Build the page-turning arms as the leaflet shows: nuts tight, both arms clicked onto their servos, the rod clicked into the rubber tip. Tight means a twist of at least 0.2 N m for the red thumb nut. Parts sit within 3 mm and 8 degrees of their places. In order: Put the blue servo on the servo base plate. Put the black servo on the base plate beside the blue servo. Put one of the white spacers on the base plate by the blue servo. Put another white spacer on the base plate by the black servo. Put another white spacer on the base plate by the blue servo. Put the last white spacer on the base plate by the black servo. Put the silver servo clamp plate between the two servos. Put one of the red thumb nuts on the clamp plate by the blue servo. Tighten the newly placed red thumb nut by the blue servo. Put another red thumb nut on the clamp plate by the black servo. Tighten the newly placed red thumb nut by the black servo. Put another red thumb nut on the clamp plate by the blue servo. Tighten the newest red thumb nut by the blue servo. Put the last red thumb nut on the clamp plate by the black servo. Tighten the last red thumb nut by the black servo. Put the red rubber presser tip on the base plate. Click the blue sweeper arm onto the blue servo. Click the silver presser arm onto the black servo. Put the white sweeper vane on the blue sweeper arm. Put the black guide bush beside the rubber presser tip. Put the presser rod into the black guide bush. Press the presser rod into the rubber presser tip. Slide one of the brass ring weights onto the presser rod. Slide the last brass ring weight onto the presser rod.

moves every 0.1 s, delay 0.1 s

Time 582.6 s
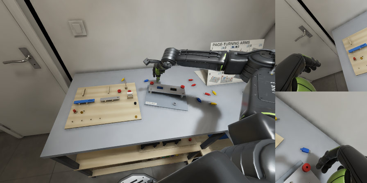C545 R522604390500600500484500599034t515523624i524571626m506571626r490540566l479539560e589542324 L400543286499600500540500408096t515512623i521394624m504394625r487393622l472396602e382505193 E477546

R446498497500485501500t500499500i500501500e469496517
R449499497500485500500t500499500
R452498498501484500500t500499500i500501500m500501500
R455499498500484501500
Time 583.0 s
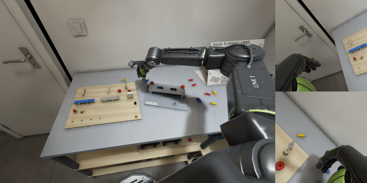C545 R502604389500600500464500593035t515522624i524572626m506572626r490540566l479539560e579540330 L400543286499600500539500408096t515512623i521394624m504394625r487393622l472396602e383505192 E477546

R458499498500485501500
R461499498501485501500
R462499498501485500500e472502507
R462501498500485500500e470502506
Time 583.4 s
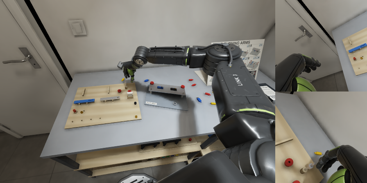C545 R483604388500600500443500582036t515521624i524573626m506573626r490540566l479539560e566542334 L400543286499600500540500408096t515512623i521394624m504394625r487393622l472396602e383505192 E477546

R462505498500485501500e470506505
R469512498500488501500
R478517499500492500500
R489525499
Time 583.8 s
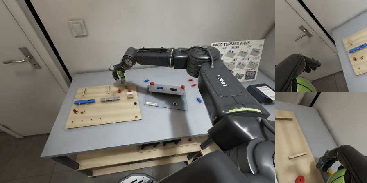C545 R468608388500600499428500569036t515521624i524573626m506573626r490540566l479539560e553545337 L400543286499600500540500408096t515512623i521394624m504394625r487393622l472396602e383505192 E477546

R497529499501499501500
R501530499
R501527499
R501516499
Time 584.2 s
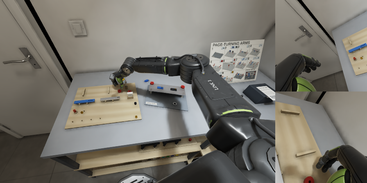C545 R466621388500600500427500568036t515521624i524573626m506573626r490540566l479539560e549552337 L400543286499600500540500408096t515512623i521394624m504394625r487393622l472396602e383505192 E477546

hold
hold
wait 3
R502499500
R503499500
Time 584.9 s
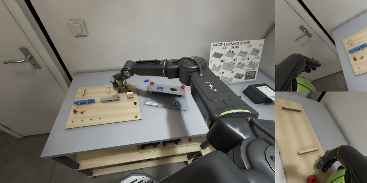C545 R466624388500600500427500568036t515521624i524573626m506573626r490540566l479539560e548555336 L400543286499600500539500408096t515512623i521394624m504394625r487393622l472396602e383505192 E477546

R502499500
hold
hold
R501507498e497501500
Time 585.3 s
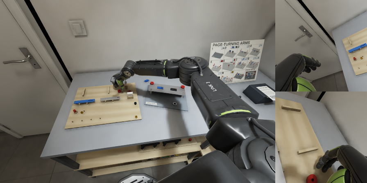C545 R466624388500600500427500568036t515521624i524573626m506573626r490540566l479539560e549555336 L400543286499600500539500408096t515512623i521394624m504394625r487393622l472396602e383505192 E477546

R501515497
R501516498
R500512499
R500505499
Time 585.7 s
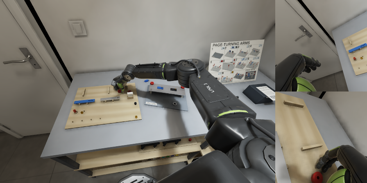C545 R466630388500600500427500568036t515521624i524573626m506573626r490540566l479539560e548557336 L400543286499600500540500408096t515512623i521394624m504394625r487393622l472396602e383505192 E477546

hold
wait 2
Rt500505500i500494500m500494500
hold
Ri500494500m500494500
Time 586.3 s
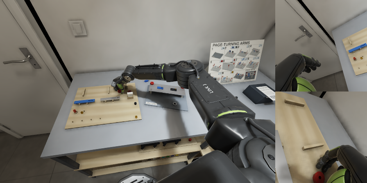C545 R466631388500600500427500568034t515522624i524572626m506572626r490540566l479539560e547558336 L400543286499600500539500408096t515512623i521394624m504394625r487393622l472396602e383505192 E477546

Rt500504500i500494499m500494499
Rt500504500i500494500m500494500
Rt500504500i500494500m500494500
Rt500499500i500495500m500500499
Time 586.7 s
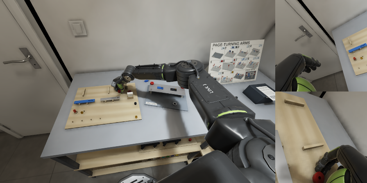C545 R466631388500600500427500568021t515527624i524563625m506564625r490540566l479539560e547558336 L400543286499600500540500408096t515512623i521394624m504394625r487393622l472396602e383505192 E477546

Rt500502499i499499499m500498499
Rt501508498i499498499m500497498r500500499l500500499
Rt501513497i499497498m500494498r500500497l501500497
Rt501509498i500497499m500496499
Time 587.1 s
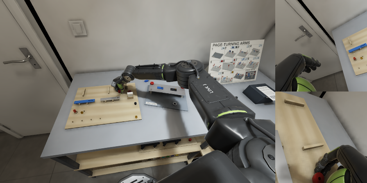C545 R466631388500600500427500568020t515527624i524561625m506563625r490540566l479539560e547558336 L400543286499600500539500408096t515512623i521394624m504394625r487393622l472396602e383505192 E477546

Rr500500497l501500497
Rm500495498r500500497l501500497
Ri499496499
Rr500500497l500500498
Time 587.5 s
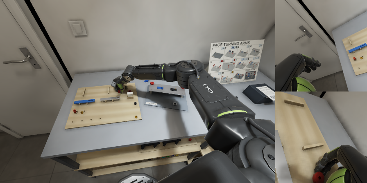C545 R466631388500600500427500568018t515529624i524562625m506563625r490540562l479539556e547558336 L400543286499600500540500408096t515512623i521394624m504394625r487393622l472396602e383505192 E477546

R501498499t500509498r500501497l500500498
R501495499l500500498
R501490500r500501498l500501498
R501483500r500501498
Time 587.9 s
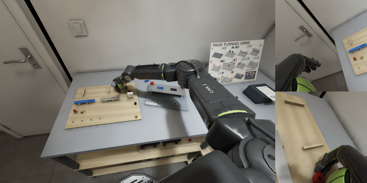C545 R466630387500600500427500568018t515528624i524561625m507562625r490541559l479539553e547557336 L400543286499600500539500408096t515512623i521394624m504394625r487393622l472396602e383505192 E477546

R501479499l500501499
R501477499t500510498i499496499m499494498r500501499l500501499
R501478499r500501499l500501499
R501477500l500501499
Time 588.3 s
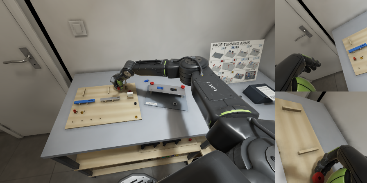C545 R466622387500600500427499568018t515529624i524561625m506562625r490541557l478540552e549554337 L400543286499600500539500408096t515512623i521394624m504394625r487393622l472396602e383505192 E477546

R502476500i499495499m500494498r499501499e502487501
R503473499t501511497e505485500
R507473499e506486500
R510474500
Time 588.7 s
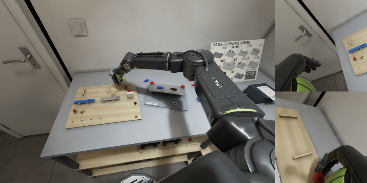C545 R467612387500600500427499568018t515529624i524561626m506562625r490542556l478541551e551548337 L400543286499600500539500408096t515512623i521394624m504394625r487393622l472396602e383505192 E477546

R514478499500496500500
R518479499500490500500
R525482499499485500500
R534483498499483500500
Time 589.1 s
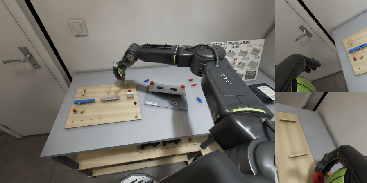C545 R472602387500600501422499563018t515529624i524561626m506562625r489543556l478541551e558543336 L400543286499600500539500408096t515512623i521394624m504394625r487393622l472396602e383505192 E477546

R543486498500483500500
R549490497500482500500
R552496497499482500500e533507489
R552502498499482500500e530508489
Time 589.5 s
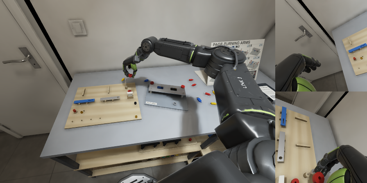C545 R489596387500600501408499540018t515529624i524561626m506562625r489543556l478541551e572545333 L400543286499600500539500408096t515512623i521394624m504394625r487393622l472396602e383505192 E477546

R548509498500482500500e523509490
R543515497500482500500
R538520498499483500500
R532528498499485499500
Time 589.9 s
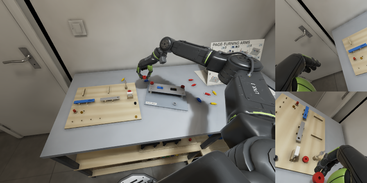C545 R510599386499600501401499514018t515529624i524561626m506562625r489543556l478541551e583549328 L400543286499600500539500408096t515512623i521394624m504394625r487393622l472396602e382505192 E477546

R522532498500489500500
R511534498500495500500t500510497
R504530498
R500519499
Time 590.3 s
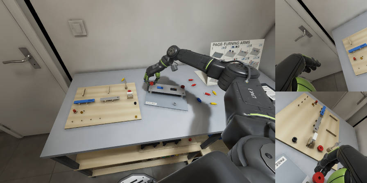C545 R520613386499600500400499498018t515529624i524561626m506562625r489543556l478541551e584556327 L400543286499600500539500408096t515512623i521394624m504394625r487393622l472396602e382505192 E477546

R500508499
R500502499
hold
hold
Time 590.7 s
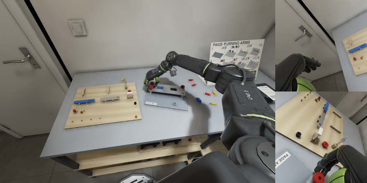C545 R520619386499600499400499498018t515529624i524561626m506562625r489543556l478541551e583559327 L400543286499600500540500408096t515512623i521394624m504394625r487393622l472396602e382505192 E477546

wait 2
R499499499e499496501
hold
R499498499
hold
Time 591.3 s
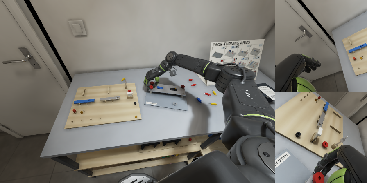C545 R520619386499600500400499499018t515529624i524561626m506562625r489543556l478541551e583558327 L400543286499600500539500408096t515512623i521394624m504394625r487393622l472396602e382505192 E477546

hold
hold
R501500499
R502501499501500501500
R502501499
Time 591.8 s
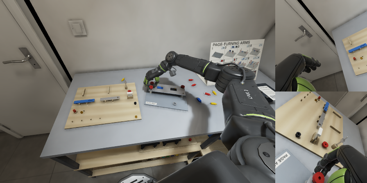C545 R520619386499600500400499498018t515529624i524561626m506562625r489543556l478541551e583558327 L400543286499600500539500408096t515512623i521394624m504394625r487393622l472396602e382505192 E477546

R501500499500500501500
R500500499500500501500
hold
hold
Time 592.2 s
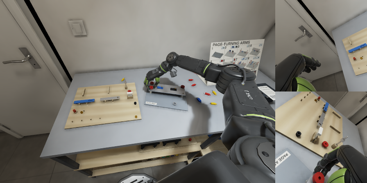C545 R520620386498600500400498498018t515529624i524561626m506562625r489543556l478541551e583559327 L400543286499600500539500408096t515512623i521394624m504394625r487393622l472396602e382505192 E477546

Rt500510498m500493497
hold
R500498500
R500499500499500500500
R500499500
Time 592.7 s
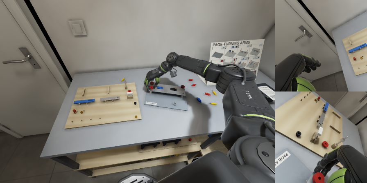C545 R520620386498600500400498499018t514528624i524561626m506562625r489543556l478541551e583559327 L400543286499600500539500408096t515512623i521394624m504394625r487393622l472396602e382505192 E477546

R500500500
R501500499
R501501499
R501501499
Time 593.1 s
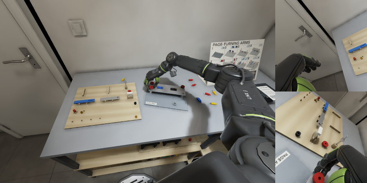C545 R520620386498600499400498499018t514528624i524561626m506562625r489543556l478541551e583559327 L400543286499600500540500408096t515512623i521394624m504394625r487393622l472396602e382505192 E477546

R500501499
R500501499500503500500
R500500499500508501500
R501499499500511501500
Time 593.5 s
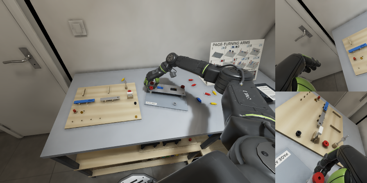C545 R520621386498600499400498500018t515528624i524561626m506562625r489543556l478541551e583559327 L400543286499600500539500408096t515512623i521394624m504394625r487393622l472396602e383505192 E477546

R501499500500513500500
R500499500500514500500
R500499500500514500500
R501499500500512500500
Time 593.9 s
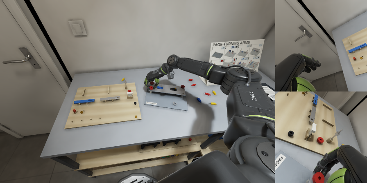C545 R520621386497600499402497519018t514529624i524561626m506562625r489543556l478541551e587558325 L400543286499600500539500408096t515512623i521394624m504394625r487393622l472396602e382505193 E477546

R501499500500510500500
hold
hold
hold
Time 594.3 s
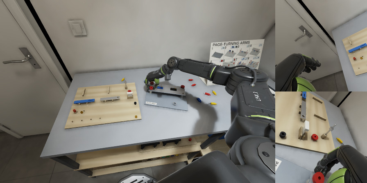C545 R520621386497600499406498533018t514529624i524561626m506562625r489543556l478541551e590557324 L400543286499600500539500408096t515512623i521394624m504394625r487393622l472396602e382505193 E477546

Rt501505499i500498499m500497499
Rt499500500i500499500m500499500
Rt500498500i500502500m500502500
Rt500496500i499504500m500504500
Rt500490500i499512500m500511500r500499502l500499501
Rt501492500i500514499m500511500r501497503l501497503
Rt501495500i500509500m500507500r500498506l501498505
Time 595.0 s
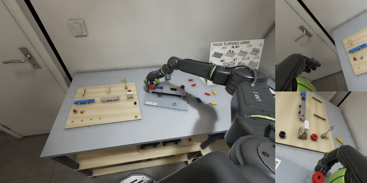C545 R521621386497600499405498533028t514524625i524567626m506567625r490542556l478541551e590557324 L400543286499600500539500408096t515512623i521394624m504394625r487393622l472396602e382505193 E477546

Rt501499500i500502500r500499504
Rr500500503
Rt500501500r500500502l500501503
Rr500500502l500500504
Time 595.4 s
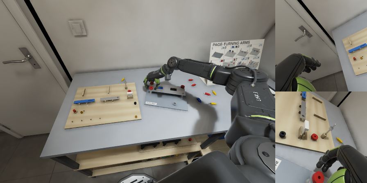C545 R520621386497600499405497532040t515519625i524574626m506574625r490540562l478539556e590557324 L400543286499600500539500408096t515512623i521394624m504394625r487393622l472396602e382505192 E477546

Rr500500502l500500503
Rr500500502
Rr500500502
Rr500500502
R496498500501500499500
